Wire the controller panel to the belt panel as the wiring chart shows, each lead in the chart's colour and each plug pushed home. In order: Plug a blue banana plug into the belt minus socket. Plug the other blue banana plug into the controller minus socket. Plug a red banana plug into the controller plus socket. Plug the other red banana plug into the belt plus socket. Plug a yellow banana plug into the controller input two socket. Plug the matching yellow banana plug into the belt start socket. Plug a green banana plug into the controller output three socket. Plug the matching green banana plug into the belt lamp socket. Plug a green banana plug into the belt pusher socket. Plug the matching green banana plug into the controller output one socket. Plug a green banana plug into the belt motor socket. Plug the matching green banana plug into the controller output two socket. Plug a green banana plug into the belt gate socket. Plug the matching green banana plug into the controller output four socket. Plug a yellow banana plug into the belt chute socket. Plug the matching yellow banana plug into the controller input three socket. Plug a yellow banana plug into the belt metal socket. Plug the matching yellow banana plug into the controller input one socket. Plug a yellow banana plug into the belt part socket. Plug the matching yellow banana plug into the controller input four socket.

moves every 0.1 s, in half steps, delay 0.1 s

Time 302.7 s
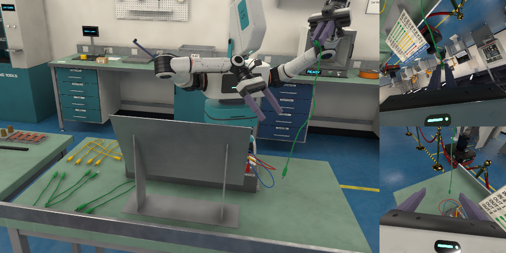C523 R584610534552564443426500433109e475568560 L600532496450541424575477438012e652552603

hold
hold
hold
hold
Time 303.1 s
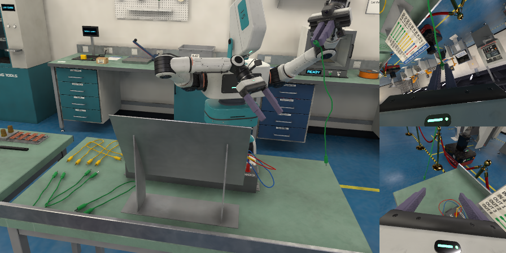C523 R584610534552564443426500433109e475568560 L600532496450541424575477438012e652552603

hold
hold
hold
hold
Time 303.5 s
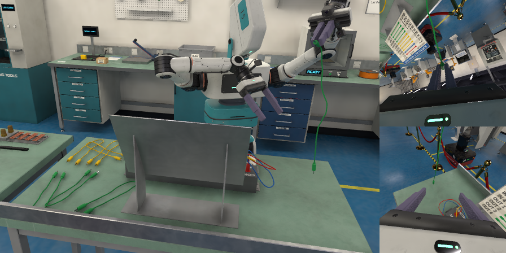C523 R584610534552564443426500433109e475568560 L600532496450541424575477438012e652552603

hold
hold
hold
hold
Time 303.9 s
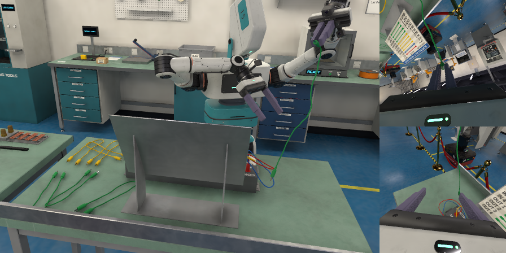C523 R584610534552564443426500433109e475568560 L600532496450541424575477438012e652552603

hold
R512486495500506500500
R527468487500514500500
R546446478499524502500
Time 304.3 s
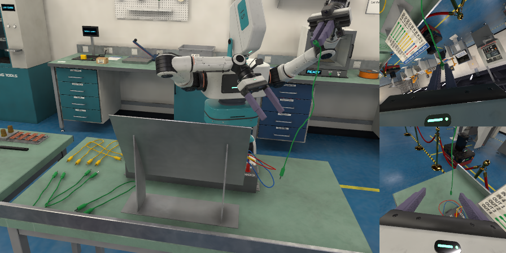C523 R586608533550564442424501435109e477567560 L599532496450541424575477438012e652552603

R561430470500534500500
R568424461498536499500
R564432452498532499500
R557454435500520500500e587480517
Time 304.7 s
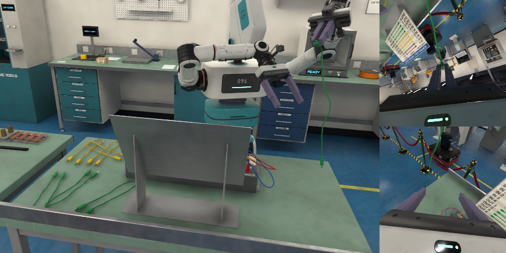C523 R601591525532565431409500458109e504555562 L600532496450541424575477438012e652552603

R547476418498510499500
R540488407
R538498407498500499460
R537502423498500499460
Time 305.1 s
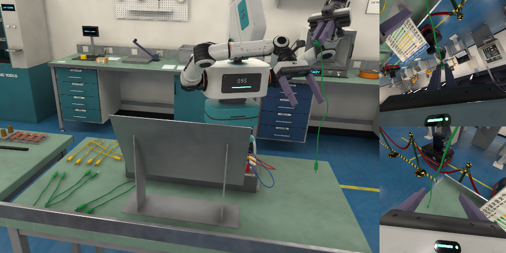C523 R610588506528565430407500462109e518558563 L600532496450541424575477438012e652551603

R537506444498500499460
R537508473496498499460
R534510497496498499460
R533510510499500498466
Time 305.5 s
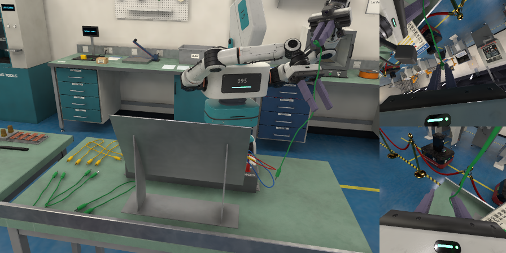C523 R618590500529565429408500462034e527561564 L600532496450541424575477438012e653552603

R532512511
R530522511
R522530509
R511542505
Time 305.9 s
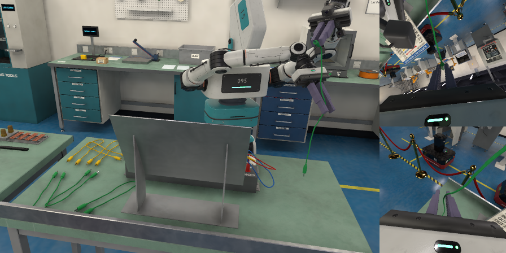C523 R625594502529565429407500463020e533563565 L600532496450541424575477438012e653552603

R505550506
R499556502
R499558502
R499558502
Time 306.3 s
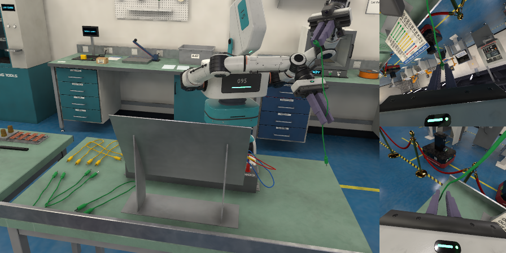C523 R625604503529564429407500462020e532566563 L600532496450541424575477438012e653552603

R499558502
R499556502
R499558504
R499558504
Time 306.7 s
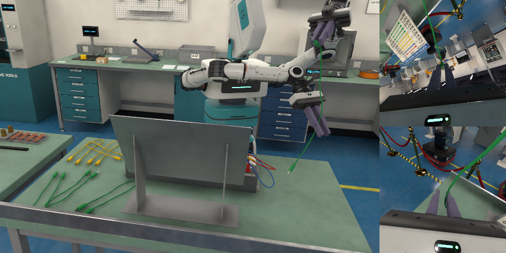C523 R625617503529564429407500462020e531571560 L600532496450541424575477438012e653552603

R499558502
R499556502
R499558504
R499558504
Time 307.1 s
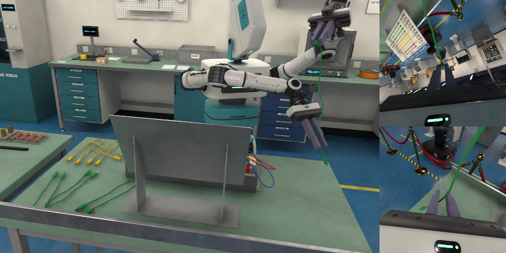C523 R625630504529564429407500462020e531576558 L600532496450541424575477438012e653552603

R499558502500500500518e505518497
R498552501e503518497
R492544500
R482532497
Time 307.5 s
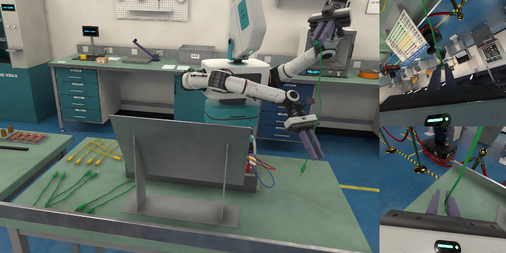C523 R624643504529564429407500462037e531582557 L600532496450541424575477438012e652552603

R474520495
R469512493
R469508493
R473504492
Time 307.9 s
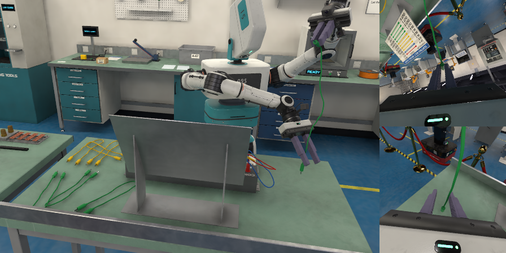C523 R618646503529564429407500462038e527583555 L600532496450541424575477438012e652552603

R476502495
R478502496
R480500496
R488500499
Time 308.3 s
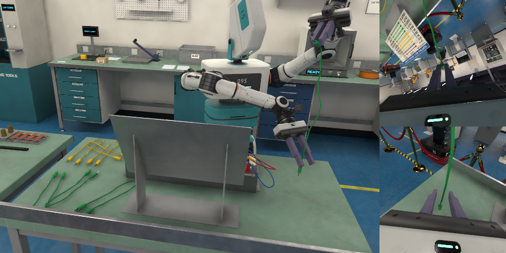C523 R613647502529564429407501462038e522583553 L600532496450541424575477438012e652552603

R492500498
hold
R498500499
hold
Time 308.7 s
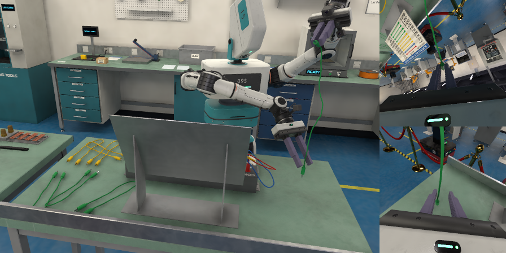C523 R612647502529564429407500462038e520582553 L600532496450541424575477438012e652552603

hold
hold
hold
hold
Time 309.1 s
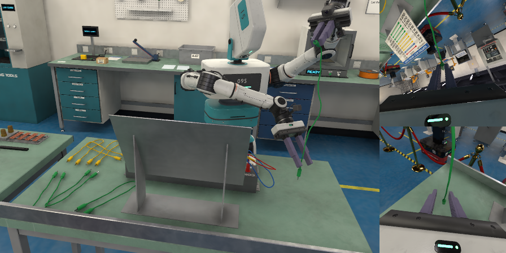C523 R612647502529564429407500462038e520582553 L600532496450541424575477438012e652552603

hold
hold
hold
hold
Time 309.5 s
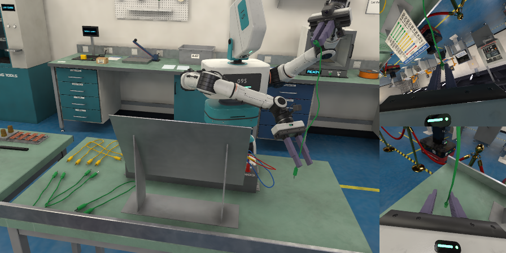C523 R612647502529564429407500462038e520582553 L600532496450541424575477438012e652552603

hold
hold
hold
hold
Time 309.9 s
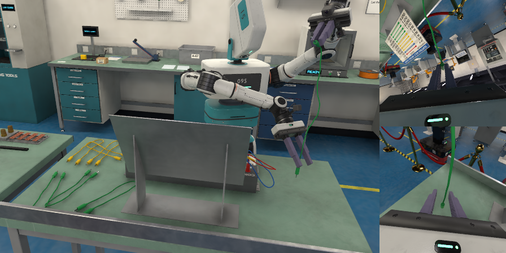C523 R612647502529564429407500462038e520582553 L600532496450541424575477438012e652552603

hold
hold
hold
hold
R496510505500500500487
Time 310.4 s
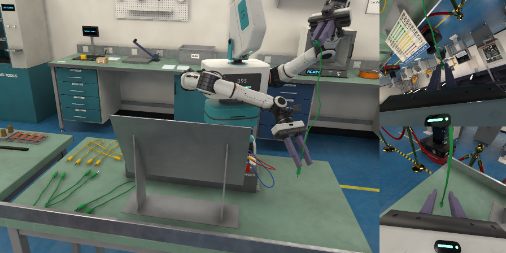C523 R612647502529564429407500462038e520582553 L600532496450541424575477438012e652552603

R493518510
R489528516
R486534519e497508497
R486532519e494502498
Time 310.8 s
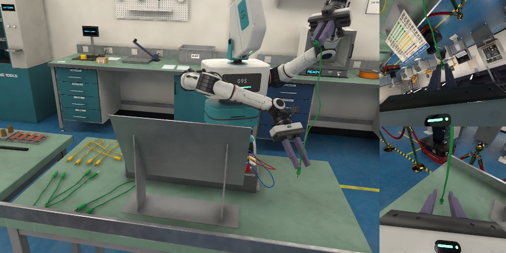C523 R610650504529564429407500462028e519584552 L600532496450541424575477438012e652552603

R490520514e496502499
R494512507e498502499
Re498502499
hold
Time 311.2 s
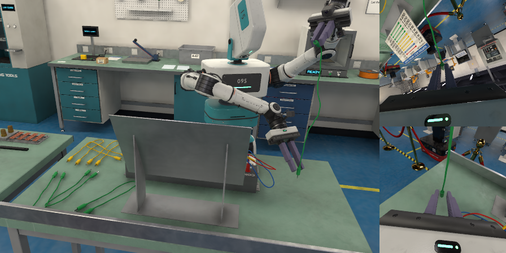C523 R608655507529564429407500462025e518585552 L600532496450541424575477438012e652552603

R500498500499500502475
hold
hold
hold
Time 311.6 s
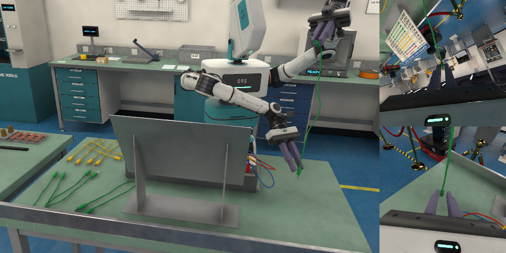C523 R608655507529564429407500462025e519584552 L600532496450541424575477438012e652552603

hold
hold
hold
hold
R483494495 L502502501
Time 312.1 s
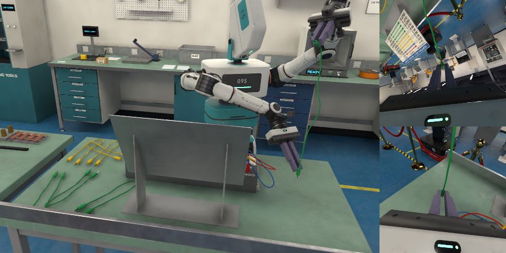C523 R608655507529564429407500462013e519584552 L600532496450541424575477438012e652552603

R462488487 L506506502
R431476478 L512510503
R407468470 L517512505
R393462467e388468505 L519512508
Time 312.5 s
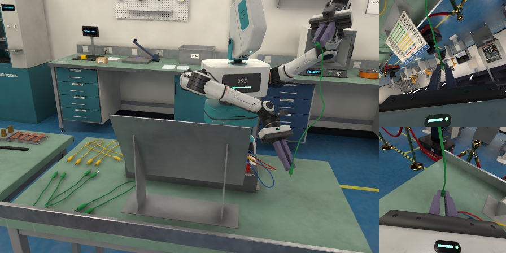C523 R597651503529564429407500462013e510582551 L602534497450540423575477439012e654552604

R389462465e385468514 L519512508
R387460465e389476522 L521514506
R389462465e389482530 L521518506
R394462469e402484536 L517530505
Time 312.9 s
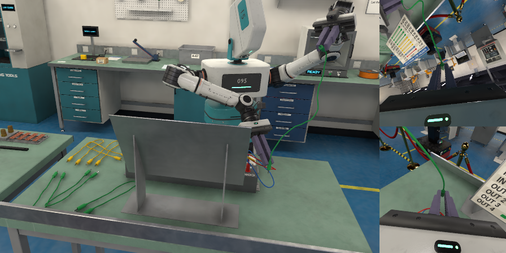C523 R570641494529564429408500462013e479576555 L606537498450540423575477439012e661555607

R402460473e412488539 L517546505
R417458478e426490539 L515574505
R428460481e439492536 L514600502
R434460483e446492536 L514616502
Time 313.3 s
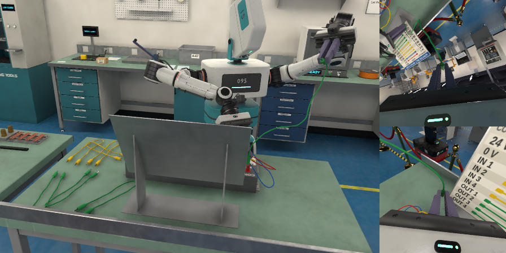C523 R553634490529564429408500462013e466574562 L609550499450540423575476439012e667560609

R436458485e450494535 L512620503
R436460490500498500500e452502536 L510620503501502498500
R438468497502496501500e451506538 L508616500500502494500
R445492515504488499500e446518542 L506598495495502482500
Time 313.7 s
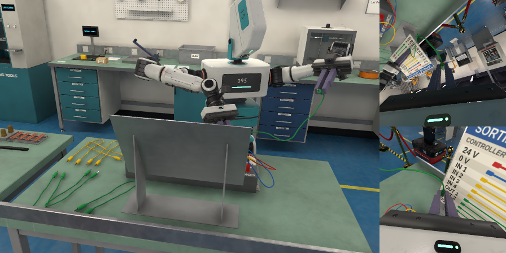C523 R539625487530564429408500461013e454573569 L612576500450541423575476438012e678571614

R458514536505480497500e440532547 L498578491491504468500
R471524542505478497500e450534542 L491560487489506453500
R482524532504482499500e466526530 L489546482485506444500
R492516519502490499500e483516516 L491540481485508439500
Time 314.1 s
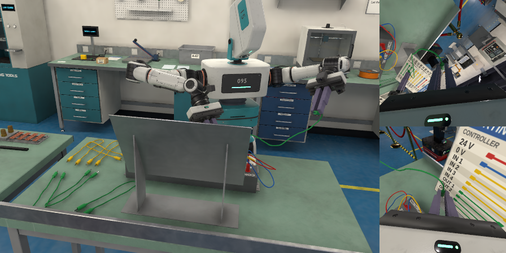C523 R530628495541566437415503447013e441580580 L611593497462548421559447439012e677572612

Re494504507 L491540481487510438500
L491540481489510438500
L491540481493510440500e454468472
L489540482495512438500e448468470
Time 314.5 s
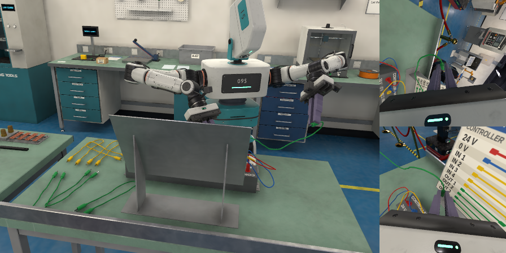C523 R530629495542566438416503446013e440581581 L609602492480556419523423441012e668566606

L489538482497514439500e445474467
L491538483501514440500e443478467
L491538483503514438500e437482465
L491538483505516439500e433486466
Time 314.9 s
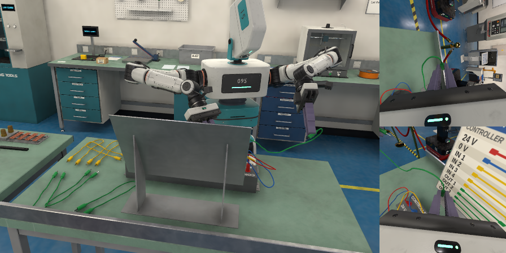C523 R530629495542566438416503446013e440581581 L607609489496561421485421440012e659562600

L490538485507516440500
L490538485511516441500
L490538485515518442500
L488538484517518442500
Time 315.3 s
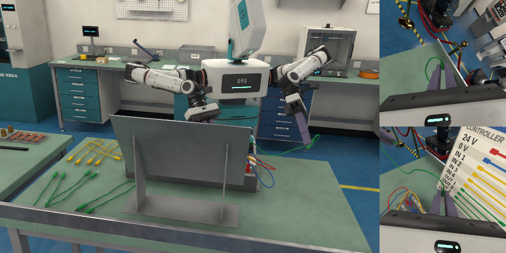C523 R530629495542566438416503446013e440581581 L604618485515564425445443440012e644560592

L490538485519518443500
L489536486520518445500
L489532486521516450500
L491524489516512461500
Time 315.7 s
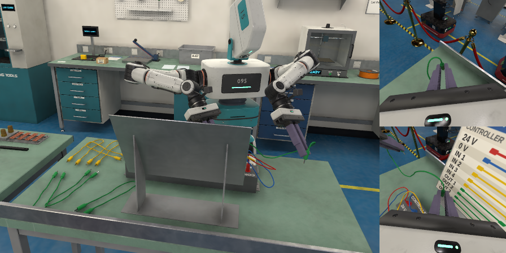C523 R530629495542566438416503446013e440581581 L602626482533565432420481443012e628564585

L493516494509508476500
L499506498503506488500
L502502501501502496500
hold
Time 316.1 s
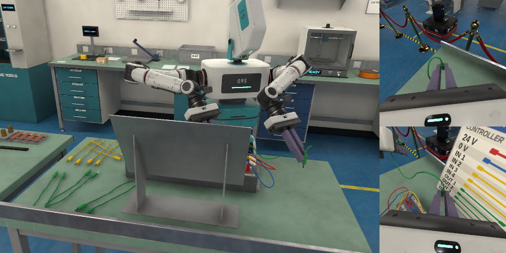C523 R530629495542566438416503446013e440581581 L601629480540564434415498447013e619569582

hold
hold
B494500496
B484500488
B472501479
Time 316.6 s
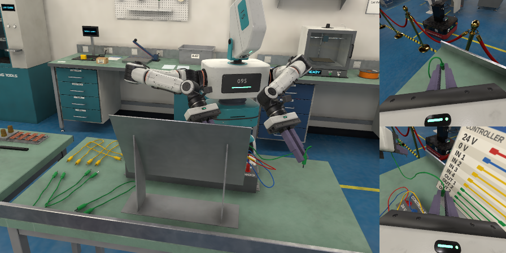C523 R529629496542566438415503447013e440581582 L601629481540564434415498447013e619569583

L494494505 B462501471
B453501464
R498498501 B445502459
R497498503 L498498501 B440503454
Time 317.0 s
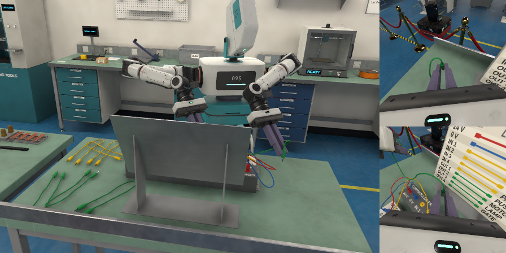C523 R513629514537566435411503454013e431581607 L583629493534564431411498454013e609569593

B436503451
B435503450
B435503451
B438503453
